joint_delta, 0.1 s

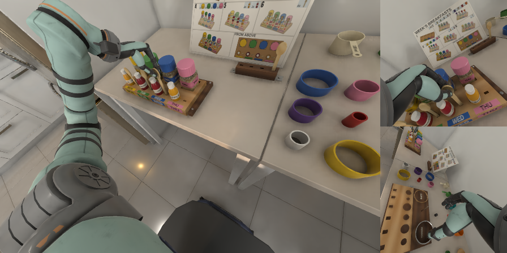R joints 125 101 -66 58 -108 133 85, 505 -503 1091, 0 0 -100, 68 74 0, 64, tips 12 1 105, 18 78 105, 4 78 105. L joints 32 68 38 129 123 -129 92, 471 360 930, 10 -25 -96, -99 -14 -6, 1, tips 13 -30 105, 18 -43 106, 3 -46 106. Torso joints 81. Base. Head 33 40. Camera 251 46 1151, 35 42 -84, 51 -84 -20

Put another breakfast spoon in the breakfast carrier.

R500500500500500500500501t500500500i500500500 L498493499501494500495499t502493498i500505498m500502499 B500500500
